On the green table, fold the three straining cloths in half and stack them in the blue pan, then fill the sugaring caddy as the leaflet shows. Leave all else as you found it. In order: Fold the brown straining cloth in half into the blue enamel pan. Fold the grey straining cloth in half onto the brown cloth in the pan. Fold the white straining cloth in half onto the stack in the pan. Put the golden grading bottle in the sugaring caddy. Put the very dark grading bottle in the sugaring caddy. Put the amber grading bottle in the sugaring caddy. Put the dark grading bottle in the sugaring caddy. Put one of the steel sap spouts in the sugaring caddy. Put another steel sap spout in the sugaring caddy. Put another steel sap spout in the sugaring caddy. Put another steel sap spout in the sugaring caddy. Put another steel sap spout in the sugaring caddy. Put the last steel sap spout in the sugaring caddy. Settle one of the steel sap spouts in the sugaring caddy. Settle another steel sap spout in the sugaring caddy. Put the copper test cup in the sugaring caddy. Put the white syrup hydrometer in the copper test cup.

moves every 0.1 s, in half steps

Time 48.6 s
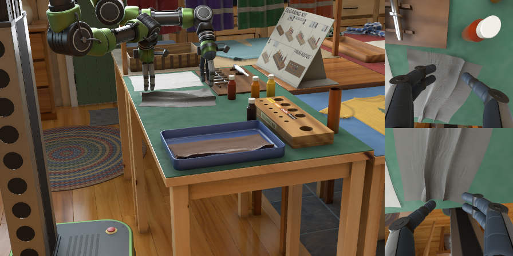C521 R455624698500600500523500403048t500467645i512532647m488532647e409563611 L512625706499600500523500403048t500533645i512468647m488468647e423557713

R496502485t500503500i500498500m500497500 L493502464t500497500i500502500m500502500
R496506481t500512498i500491499m500490498 L492504451t500488498i500509499m500509498
R496510478t500504500i500495500m500495500 L491508445t500496500i500505500m500505500
R496514478t500504500i500495500m500495500 L490514444t500496500i500505500m500505500
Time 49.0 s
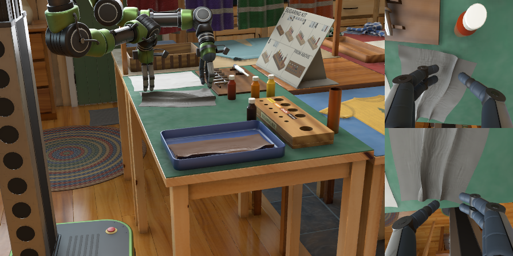C521 R454625696500600500523500403034t500475644i512526646m488526646e408563609 L511625700499600500523501403034t500525644i512474646m488473646e421558712

R495518479t500503501i500496500m500496500 L491518450t500497501i500504501m500504501
R495520482i500495500m500495500 L490522454i500504500m500504500
R494524484t500504500i500495500m500495500 L491524460t500496500i500505500m500505500
R495526487498500499500t500504500i500496500m500496500 L492526465t500496500i500505500m500505500
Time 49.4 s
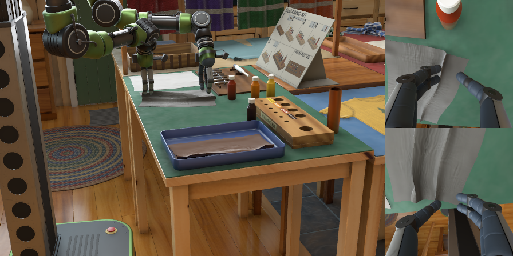C521 R454628693500600500523500403027t500478645i512522646m488522646e406564607 L510628693499600501523501403028t500523645i512478647m488477647e421558710

R496528488t500504500i500496500m500496500 L493528471t500496500i500505500m500505500
R497530491t500504500i500496500m500496500 L494528477t500496500i500505500m500505500
R498532492t500504500i500496500m500496500 L495532482t500497499i500503499m500502499
R497534493t500507498i500495499m500495499 L497532486t500490496i500508497m500508497
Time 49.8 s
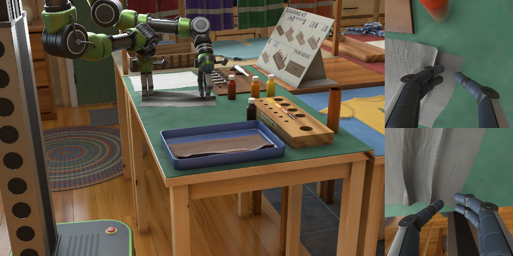C521 R454633692500600499523499403018t500482645i512517646m488517646e406564606 L509633689499600500523501403018t500518645i512484646m488483646e421558709

R498532496t500500501i500499500m500499500 L497532491t500500501i500501500m500501500
R498528496t500504499i500497499m500497499 L497526493t500495499i500505499m500505499
R498518499t500498501i500500501m500500501 L498518496t500504502i500497501m500497501
R498510499 Lt500502501i500498501m500499501
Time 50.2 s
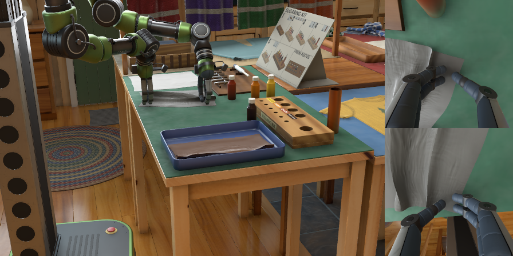C521 R454637691500600499523499403012t500486645i512515646m488514646e406564607 L509638688499600500523501403010t500514644i512487645m488486645e422558708

hold
hold
hold
L497500501502500501500
R498500499 L497502501
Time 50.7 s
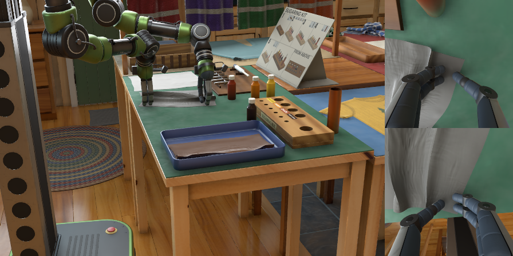C521 R454638691500600499523499403014t500484645i512515647m488515647e406564607 L509638688499600501523501403014t500516645i512485646m488485646e422558708

R498502499 Lt500502501
L498502499
hold
R498502499
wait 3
R499502494 L500504500
R501502488i500500499m500501499 Lt500503502
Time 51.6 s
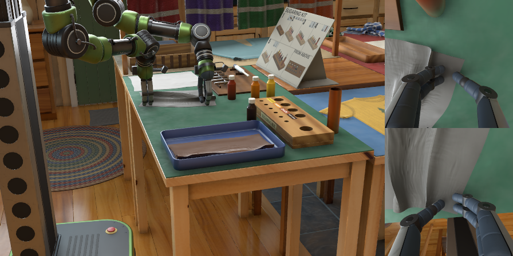C521 R454638691500600500523499403014t500484645i512515647m488515647e406564607 L509638687499600501523501403014t500515645i512485646m488485646e422557708

R504502481 L501502498
R504502476i500501500m500501500 L504502498
R505504472 L505502496
R506504470 L508502496t500504501
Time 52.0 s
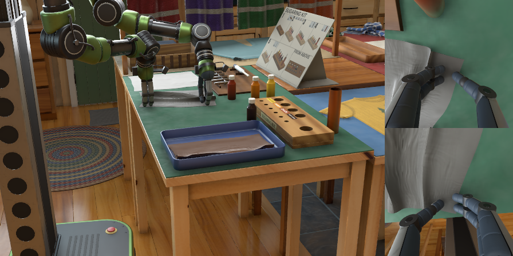C521 R454638688500600500523500403016t500482646i512515646m488516646e405564605 L509638687499600501523501403013t500515646i512485646m488485646e423557708

R507504468t500502500 L508502496
R507504468 L509502494t500505501
R507504468 L507502493
R507504468t500504499 L508502491
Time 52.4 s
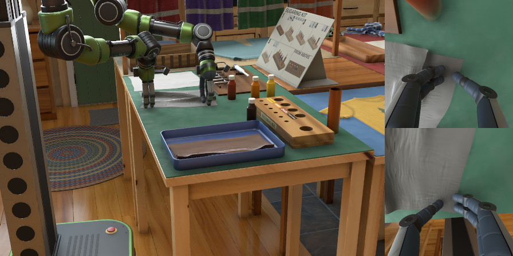C521 R456638684500600500523500403017t500481646i512515646m488516646e404564603 L510638687499600501523501403013t500515645i512485646m488485646e424557708

R507504468t500505499 L507502490t500505502
R507504468 L508502488
R507504468t500505499 L508502488t500506502
R509504470 L508502488
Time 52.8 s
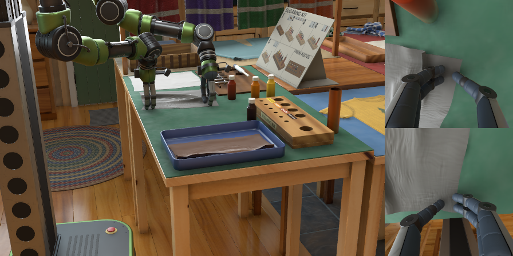C521 R457638680500600500523500403015t500483646i512515646m488516646e403564602 L512638686499600501523501403013t500515645i512485646m488485646e426556707

R509504470 L508502488
R509504470 L508502488t500507502
R509504470 L509502487
R509504470 L510502485
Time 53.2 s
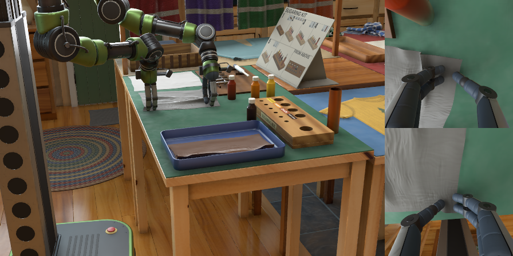C521 R458638676500600500523500403014t500484646i512515646m488516646e402564600 L513638684499600501523501403014t500516645i512485646m488485646e427555707

R509504470 L510502485
R509504470t500503498 L511502484t500507502
R509504470 L510502482
R510504471t500502499 L511502481
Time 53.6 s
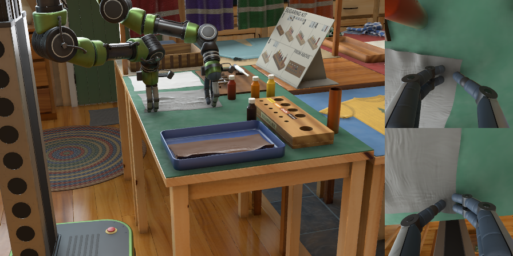C521 R460638672500600500523500403010t500486644i512514646m488514646e400564599 L515638682499600501523501403014t500516645i512485646m488485646e430554706

R510502471t500499500 L509502480
R511502474t500498501i500502501m500502501 L509502480
R510504475t500497501i500503501 L509502480
R509504477t500498501m500503501 L510502482
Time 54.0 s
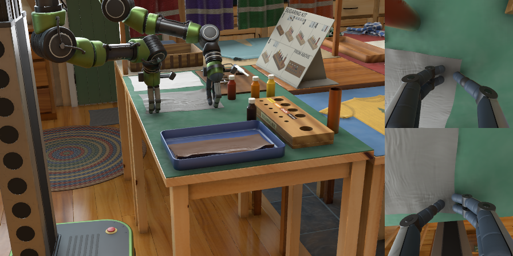C521 R462638669500600500523500403014t500483645i512514646m488514646e400564599 L516638680499600501523501403015t500517646i512485646m488485646e432553705

R506504480i500503502 L507502486
R504504483i500501501m500501501 L506502487
R504506488
Rt500504500i500499499m500499500
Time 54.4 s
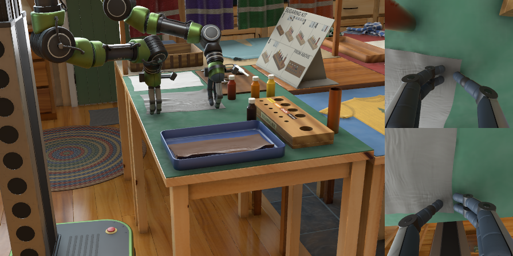C521 R462638667500600500523500403019t500480646i512516647m488516647e399564598 L517638678499600501523501403015t500517646i512485646m488485646e433552704

hold
Rt500505499
Rt500506499
Rt500507498
R500504493 L499500497
R500496493t500507498 L498492496
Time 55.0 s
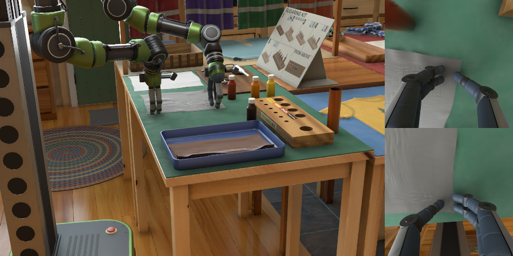C521 R463638667500600500523500403015t500484646i512515646m488515647e399564599 L518638678499600501523501403016t500517646i512485646m488485646e434552704

R499486494t500503499i500502500m500502500 L498482499t500508501i500497500m500498500
R497476501t500500499 L497476501
R494470508t500493500i500505500m500505499 L495470507t500505499i500494500m500494500
R492472519t500491501i500506500m500506500 L493472517t500501499i500495500m500494500
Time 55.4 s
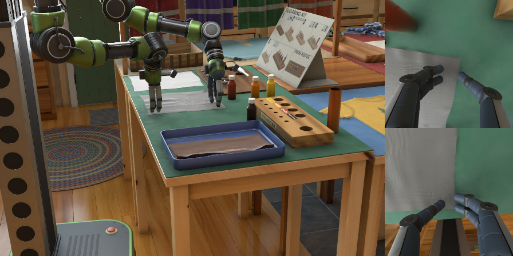C521 R462635667500600500522500403019t500483645i512519646m488518646e399564598 L518634678499600501523501403027t500525646i512481647m488481646e432553704

R490474529 L492474529t500501499i500494500m500493500
R488478543t500491500i500507500m500508500 L492480540t500503499i500493500m500493500
R486482551t500494500m500505500 L493482546t500504500i500494500m500494500
R484488555t500491500i500509500m500509500 L492486550t500507500i500492500m500492500
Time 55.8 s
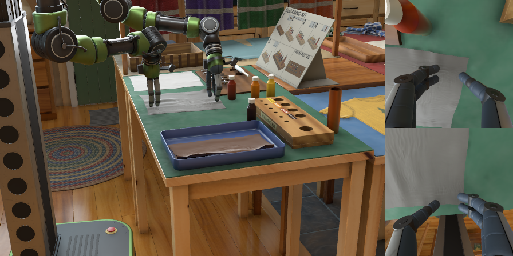C521 R461632673500600499523499403036t500473645i512526646m488526647e400564599 L517631684499600501523501403038t500528646i512473647m488473647e430554706

R484490555t500495500i500505500m500505500 L491490552t500505500i500495500m500495500
R485494553500502500500t500492500i500508500m500508500 L490494549500502500500t500506500i500493500m500493500
R485498550500504500500t500495500i500505500m500505500 L491496548501504498500t500504500
R486502549500506500500t500495500i500506500m500505500 L492500543501506498500t500505500i500495500m500495500
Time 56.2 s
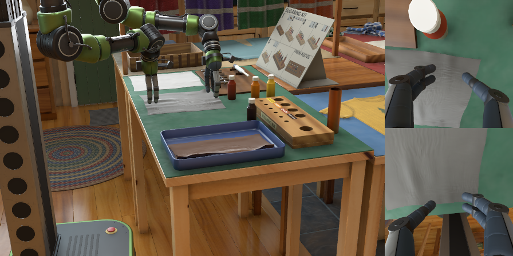C521 R459631681500600499521499402051t500465645i512533647m488533647e403564602 L516630692499600501522501402051t500535646i512467647m488466647e428555709

R485504546500506500500t500495500i500505500m500505500 L492502543501506498500t500505500i500495500m500495500
R485506546500506500500 L492506543500506500500
R487508544500506500500t500496500i500504500m500504500 L492508540500506500500t500504500i500496500m500496500
R488510543498506499500 L493510539500506500500
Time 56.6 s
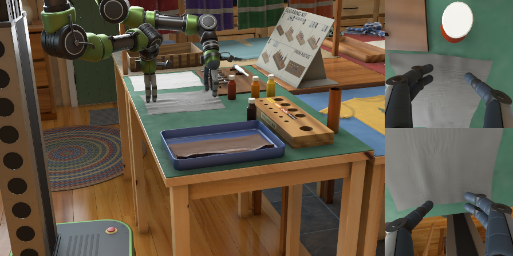C521 R457632688500600499518499402060t500461645i512538647m488538647e405564605 L515632698500600501519501402060t500539646i512462647m488462647e427555711

R489512536500506500500t500498500m500503500 L494510533501506498500i500497500
R490510529500506500500m500502500 L493510527
R492508522500504500500t500499500i500501500 L495508518501504498500t500501500i500499500m500499500
L495504511
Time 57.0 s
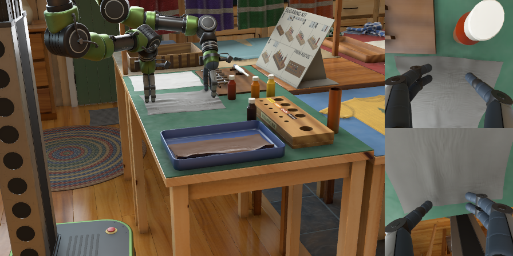C521 R456634693500600498516498401063t500460645i512539646m488540647e407563608 L514633702500600501516501401063t500541646i512460647m488461647e427555713

hold
hold
hold
R501502498 L500504500
R502508497 L503508499502498501500
